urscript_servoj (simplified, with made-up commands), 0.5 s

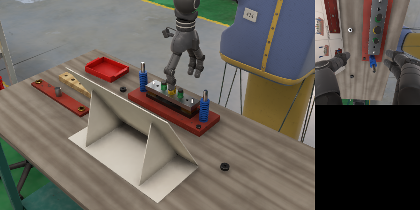R joints 126 26 -109 126 -69 24 7, 577 -34 1035, 1 0 -100, -100 -4 -1, 97, tips 0 -61 177, 15 59 178, -15 59 178. Torso joints 606. Camera 1372 626 1651, -58 -57 -58, -70 72 -1
servoj([2.2028, 0.4463, -1.8992, 2.1947, -1.2059, 0.4234, 0.1221])
rq_move(92)
set_thumb([0.000, -0.061, 0.177])
set_index([0.015, 0.059, 0.178])
set_middle([-0.015, 0.059, 0.178])
set_torso([0.606])

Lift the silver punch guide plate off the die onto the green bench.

servoj([2.1702, 0.5713, -1.9619, 2.3166, -1.2068, 0.3312, 0.0949])
rq_move(91)
set_thumb([0.000, -0.061, 0.176])
set_index([0.015, 0.060, 0.178])
